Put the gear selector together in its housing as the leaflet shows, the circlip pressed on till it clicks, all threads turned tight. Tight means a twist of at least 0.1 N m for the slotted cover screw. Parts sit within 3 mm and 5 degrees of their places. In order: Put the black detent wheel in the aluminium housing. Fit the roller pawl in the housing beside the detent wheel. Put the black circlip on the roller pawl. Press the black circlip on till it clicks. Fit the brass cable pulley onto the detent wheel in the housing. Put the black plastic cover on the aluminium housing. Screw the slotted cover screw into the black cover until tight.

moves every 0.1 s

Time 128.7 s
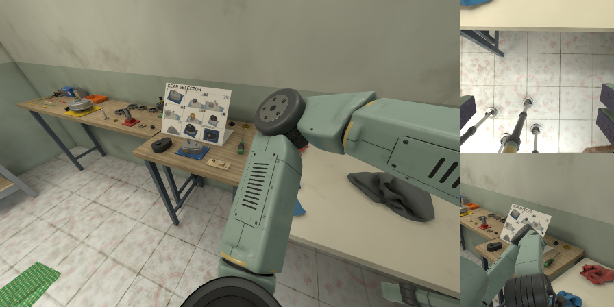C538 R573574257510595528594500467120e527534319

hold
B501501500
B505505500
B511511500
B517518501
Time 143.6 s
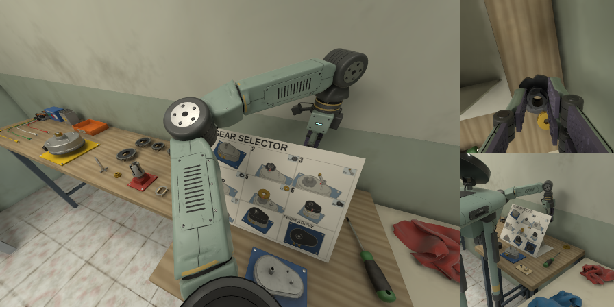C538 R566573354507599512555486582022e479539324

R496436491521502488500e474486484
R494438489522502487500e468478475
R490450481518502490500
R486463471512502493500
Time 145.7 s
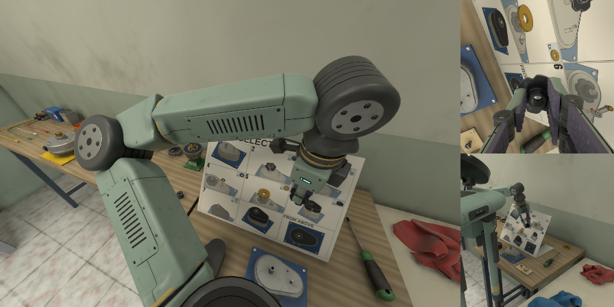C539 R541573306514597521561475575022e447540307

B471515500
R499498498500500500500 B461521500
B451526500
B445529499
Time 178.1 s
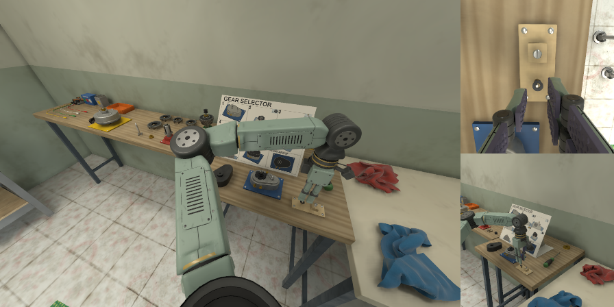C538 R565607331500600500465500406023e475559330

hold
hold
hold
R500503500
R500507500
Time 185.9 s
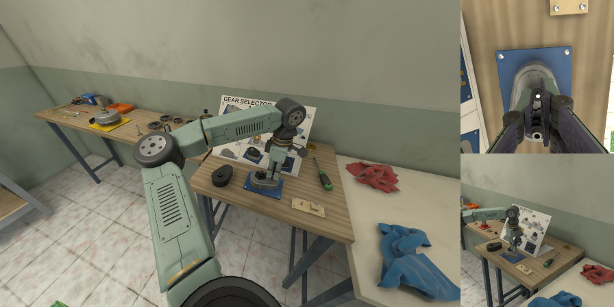C538 R541605353500600500458500409008e457559322

R500502500
R500504500
R500506500
R500507500
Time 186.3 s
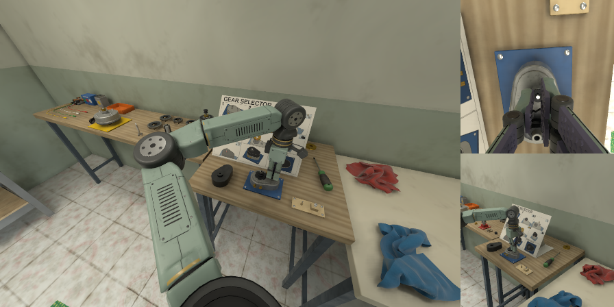C538 R541606353500600500458500409008e457560323

R500509500
R500512500
R500513500
R500514500
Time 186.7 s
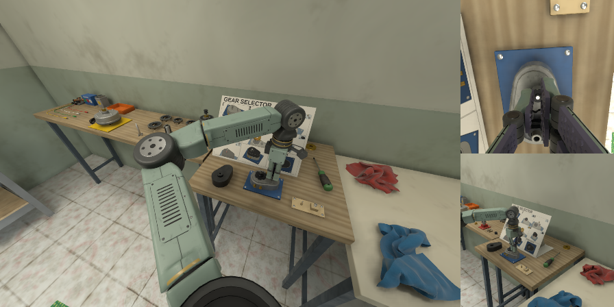C538 R541607354500600501458501409008e457560323

hold
hold
R500510501
R500504500
R501492500500500500500
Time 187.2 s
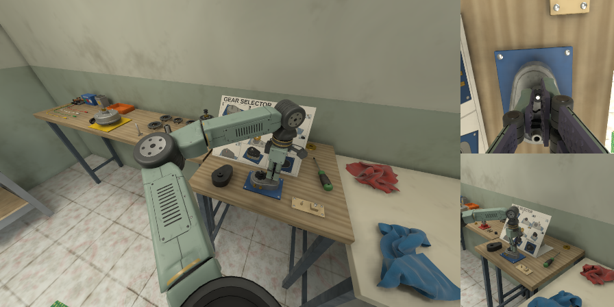C538 R541606353500600501458501409008e457560323

R504479499502500499500
R511467497508501495500
R520463495514501492540
R531461493521502488540
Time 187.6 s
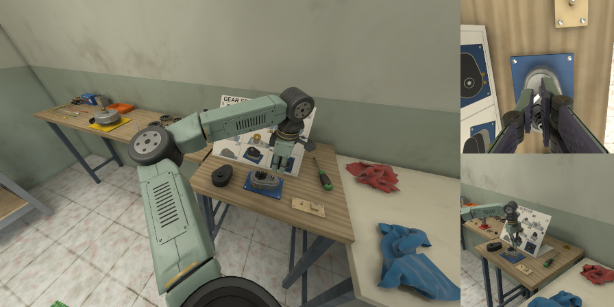C538 R545595352506599511458513410010e457554321

R540460490524502486540
R545459488521503486540
R547458487514503489540
R548458486507503492533e535492514
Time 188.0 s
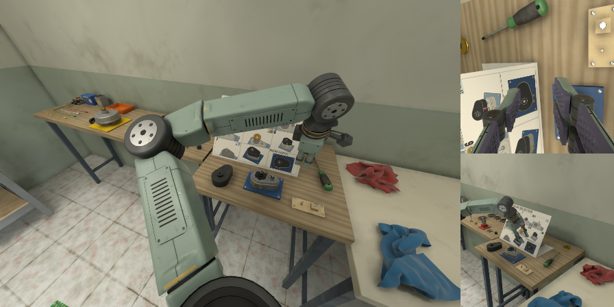C538 R563577348524589539460545420041e461545320

R549457485502504494500e545496518
R547459485498504495500e546490512
R548458485497504496500e548483506
R544460486498504497500e549490506
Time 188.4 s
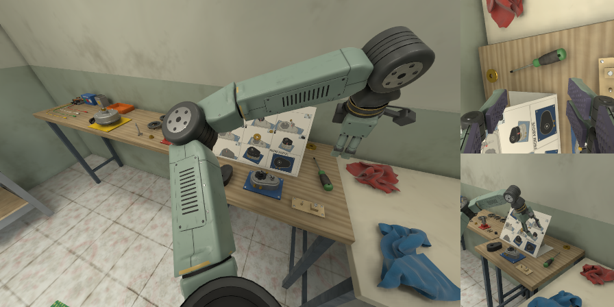C538 R584559341533587537459548422065e481541325

R540464488500503496500e544493504
R529475492501502496500
R519483494
R509492497501501498500
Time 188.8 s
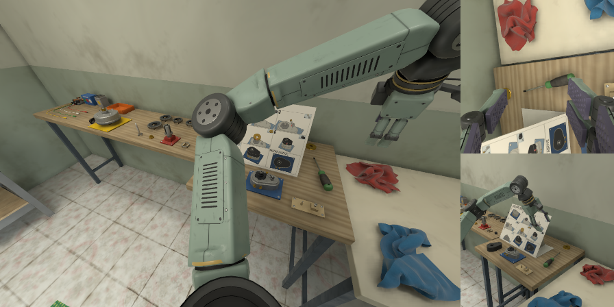C538 R597547337537586536459550424065e495537325

hold
hold
hold
hold
hold
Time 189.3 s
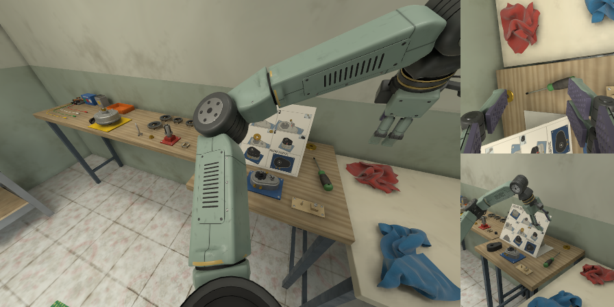C538 R598547337539585536459551424065e495537325

R500501500
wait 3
B503500500
B510499500
B522499500
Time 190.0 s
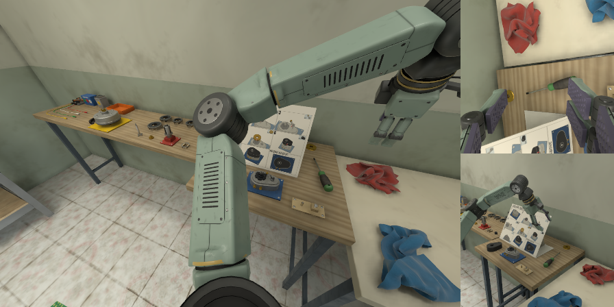C538 R598547337539585536459551424065e495537327

B534498500
B545498499
B553497499
B560496500
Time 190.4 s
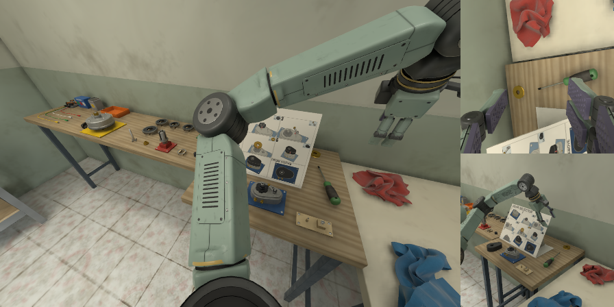C538 R598547337538585536459551424065e495537326

B564496500
B569496499
B568496499
B567496500
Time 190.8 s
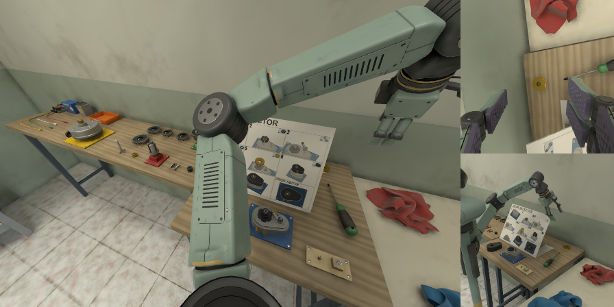C539 R598547337538585536459551424065e495537325

B564497500
B557497499
B549497499
B540498500
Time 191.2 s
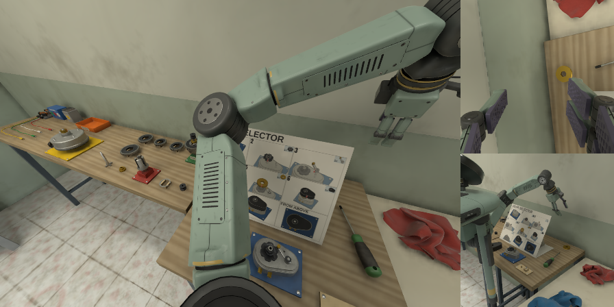C538 R598547337539585536459550424065e495537325

B529499500
B518499500
hold
hold
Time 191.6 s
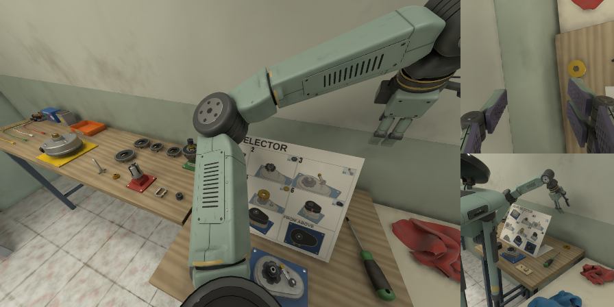C539 R598547337539585536459550424065e495537325

hold
hold
hold
hold
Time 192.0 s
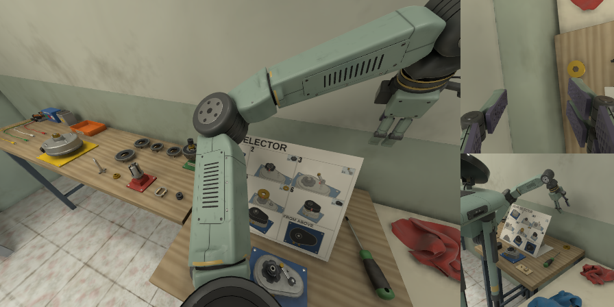C538 R598547337539585536459551424065e495537325

hold
R502507502497500503500
R505517504493500507500
R509529507489500512500
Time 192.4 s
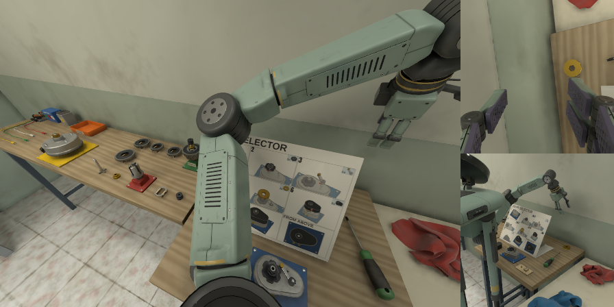C538 R599550338535588532457545422065e498538326

R512539510485500517500
R514547511482500520500
R514550511482500520500
R510546509486500516500
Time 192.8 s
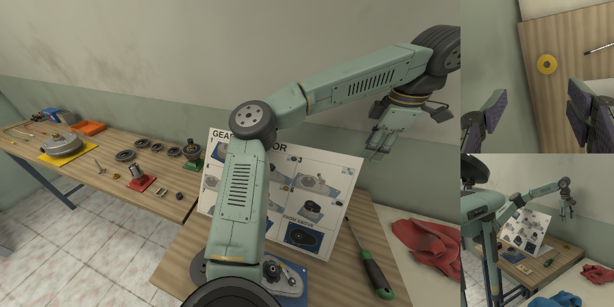C538 R603566342513598512449517415065e515543327

R506537505491500510500
R503524502
R501514501
R500507500
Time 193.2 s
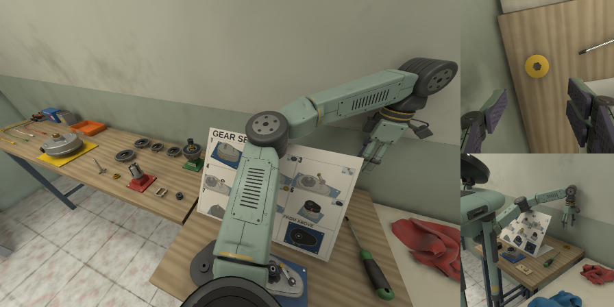C538 R606580344500600500448500414065e521549328

R500502500500500500500
hold
hold
hold
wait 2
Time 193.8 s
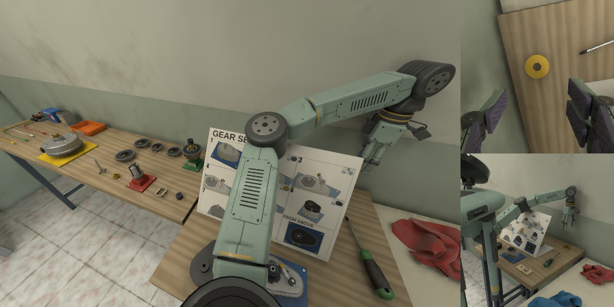C538 R606581344500600500448500414065e521549328

R500499500
hold
hold
hold
Re499496499
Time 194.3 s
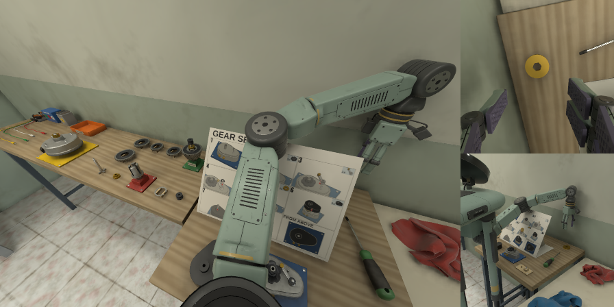C538 R606581344500600500448500414065e521549328

Re496485495
Re494475491
Re494472488
Re495471486
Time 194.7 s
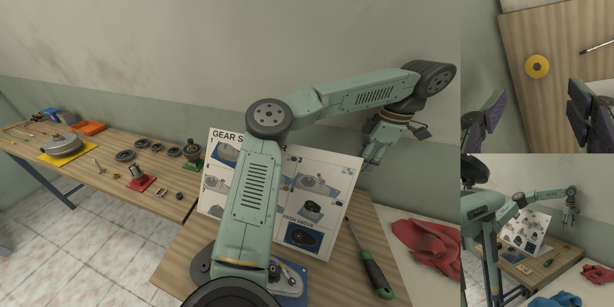C538 R606581344500600500448500414065e520540325

Re497472485
Re499477486
hold
hold
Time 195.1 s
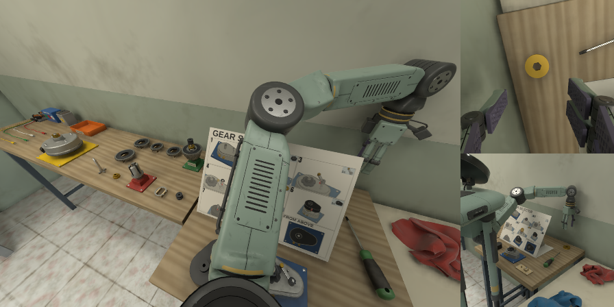C538 R606580344500600500448500414065e519531319

hold
R500503500
R500509500
R500519500
R500531500
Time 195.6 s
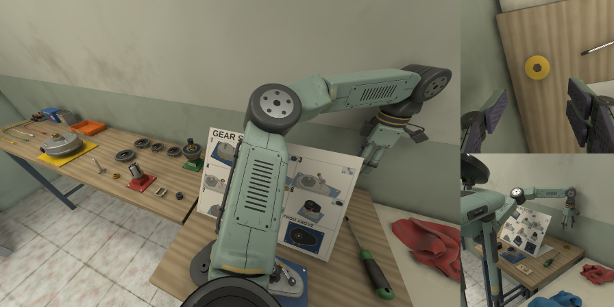C538 R606584344500600500448500414065e519532321

R499540500
R499545501
R500545501
R500545500
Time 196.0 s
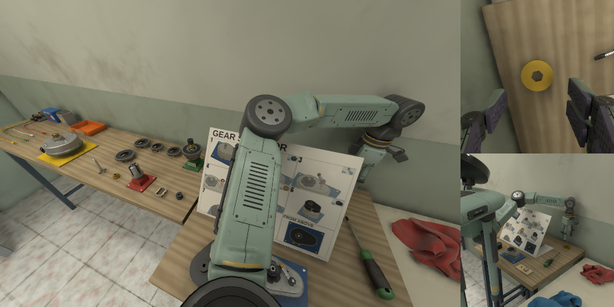C538 R606602344500600500448500414065e517539325

R500539500
R500529500
R500517500
hold
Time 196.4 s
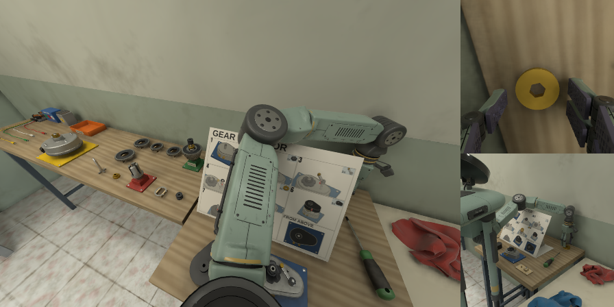C538 R605615344500600500448500414065e517545327

R500501500
hold
hold
R500500500e501493497
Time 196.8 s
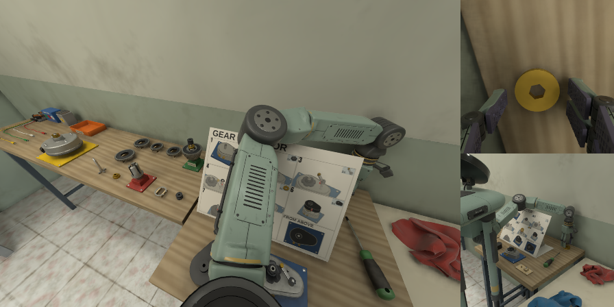C538 R605616344500600500448500414065e517545327

Re504484492
Re507476487
Re508475485
Re508477485
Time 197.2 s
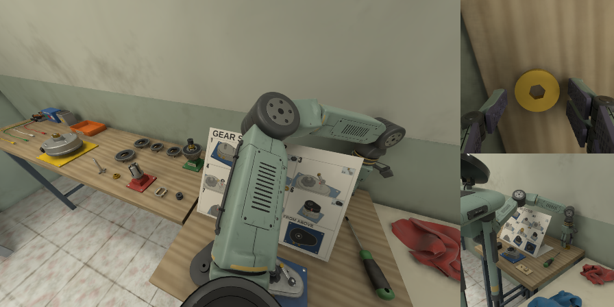C538 R605616344500600500448500414065e519536323

hold
hold
hold
hold
R500503500
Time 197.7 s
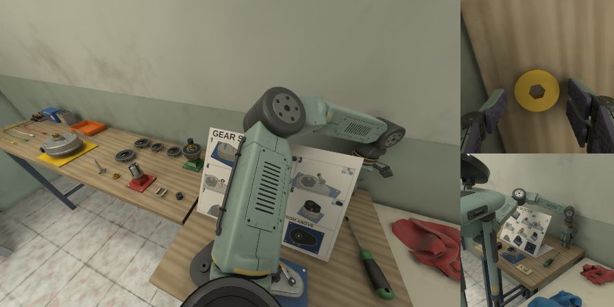C538 R605616344500600500448500414065e520533321

R500506500
R500509500
R500510500
R500509500
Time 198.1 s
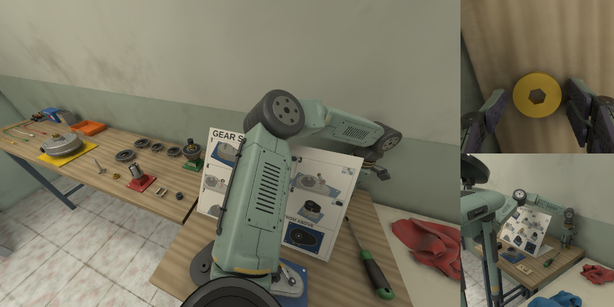C538 R605620344500600500448500414065e521535321

R500507501500499500478
hold
hold
hold
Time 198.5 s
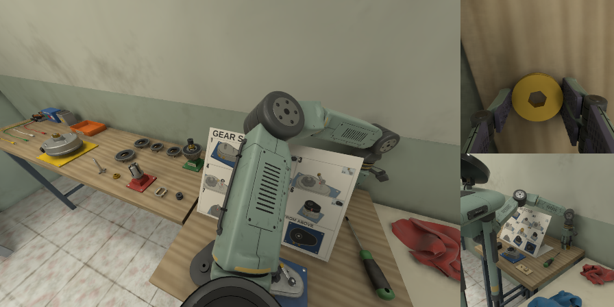C538 R606621344500600500449500414053e521536322

hold
hold
hold
hold
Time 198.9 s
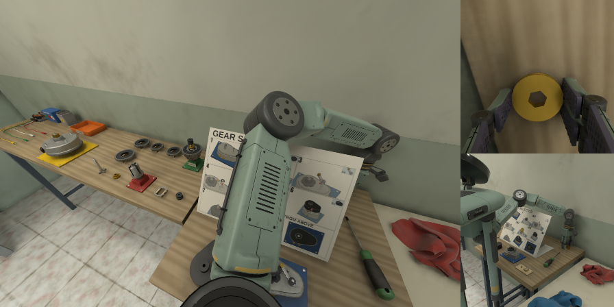C538 R605621344500600500449500414053e521536322

hold
hold
R500495499
R500488499e497500501
R500477500501501500500e493503504
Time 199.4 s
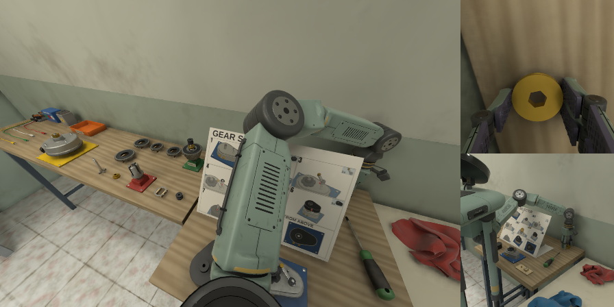C538 R606619344500600500449500414052e520535322

R500466501e491505505
R500455500e492505505
R500446499501500500500e494507505
R500441499e497509505
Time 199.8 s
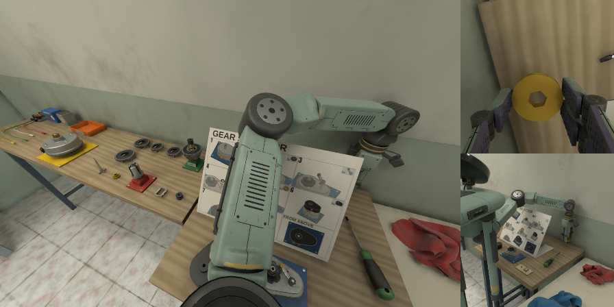C538 R606601344501600501448502415052e517537324

R498436500502501498500e498510506
R495436499505501494500e489503504
R492437498510500489500e477497502
R488439497515500485500e467496502
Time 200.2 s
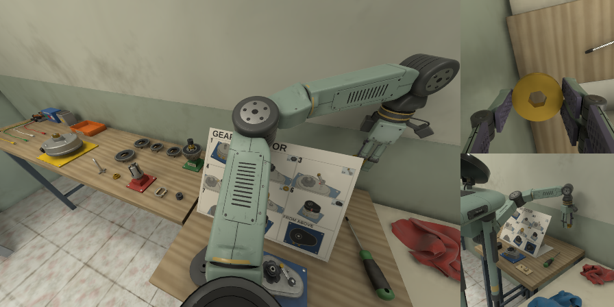C538 R604575343509599509448513416052e512539326

R486441497518501482500e462500503
R482448497517501483500e462501502
R476454496515500487500e462497498
R464466495511500493500
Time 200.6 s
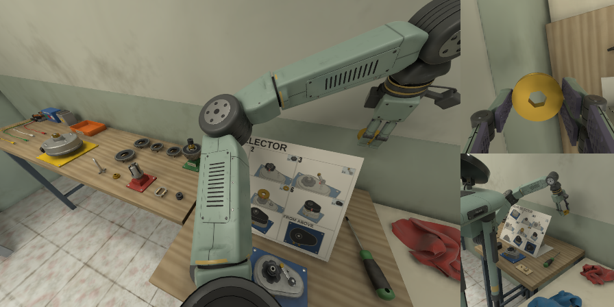C538 R596552342532589533455545423052e495538326

R453479494507500498500
R443490494503500503500
R437497494501499506500
R437500493500499507500e453500485
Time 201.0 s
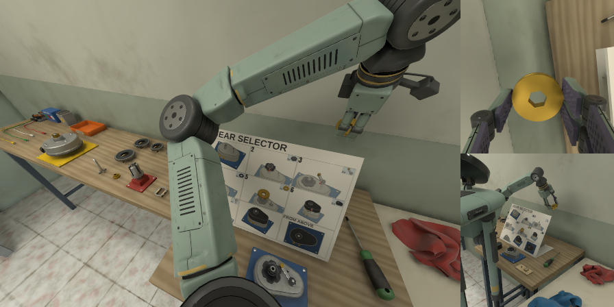C538 R573545339531586540454551427052e476538322

R438500493500499508500
R440500494500499509500
R440501494499499509500
R436501494499498510500e457497471
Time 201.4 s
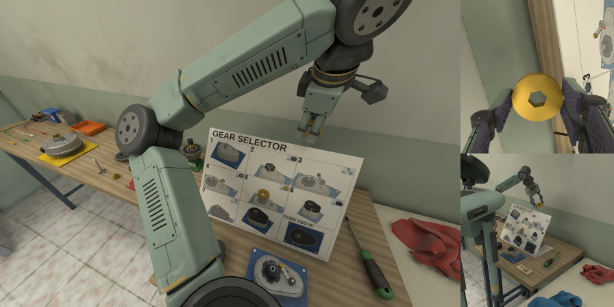C538 R547545336521588541450546427052e458540315

R436500493499498511500e455490460
R439500493500499510500e457493458
R446502494500499507500e462499461
R461503496500499504500e471498466
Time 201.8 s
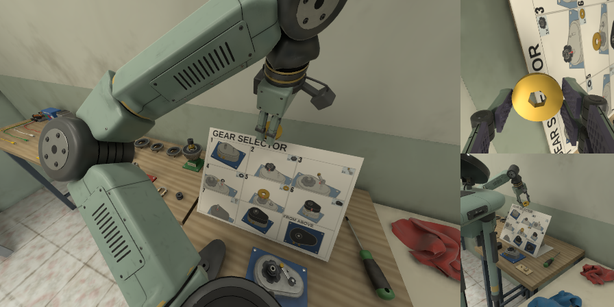C538 R525545334511590543447541426052e440538298

R476503497e482499477
R490502499
R497501500500500501500
hold
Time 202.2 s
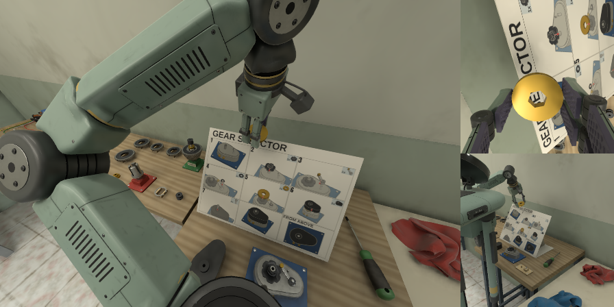C538 R516546333508590543446540426052e435538292

hold
B497500500
B489499500
B478499500
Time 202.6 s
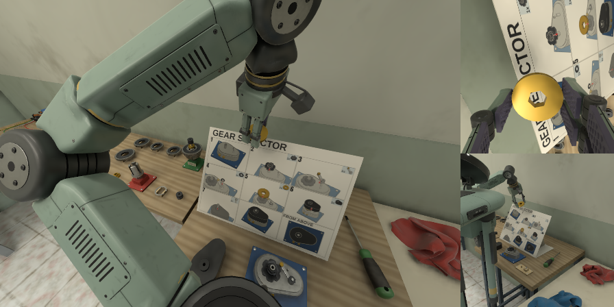C539 R516547333507590542446539426052e435537292

B467498500
B457497500
B448496500
B440496500
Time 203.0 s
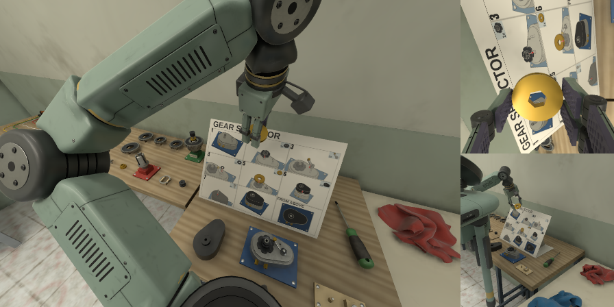C539 R516547333507590543446540426052e436537289

B435496500
B432496500
B432495499
B433495499
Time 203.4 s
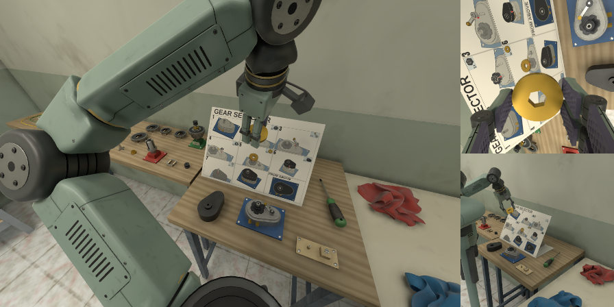C538 R516546333507590543446540426052e435538292

B436496500
B441496500
B447497500
B456497500
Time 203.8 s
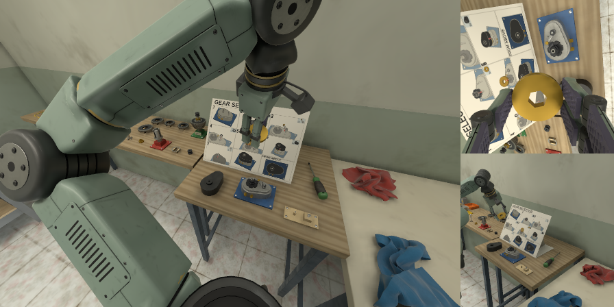C538 R516546333507590543446540426052e435538293

B465498500
B476498500
B488499500
hold
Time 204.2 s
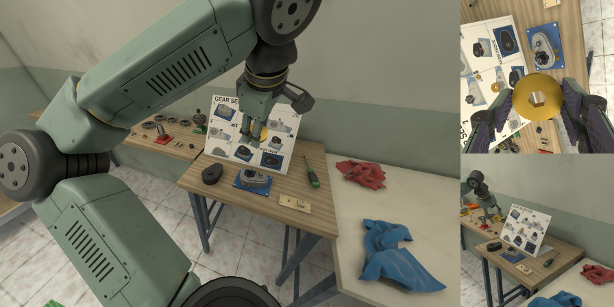C538 R516546333507590543446540426052e435538293

hold
hold
hold
R500501500
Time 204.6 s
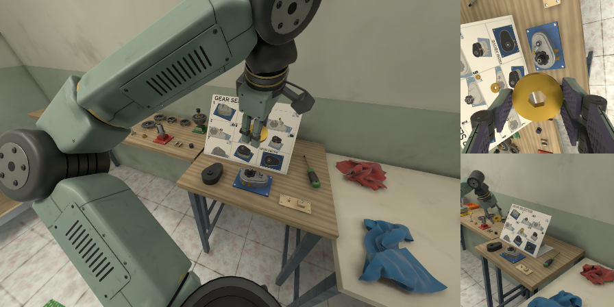C538 R516546333507590543446540426052e435538292

R501507504498500500500
R501515509496500501500
R503529516493500501500
R504541522490500502500
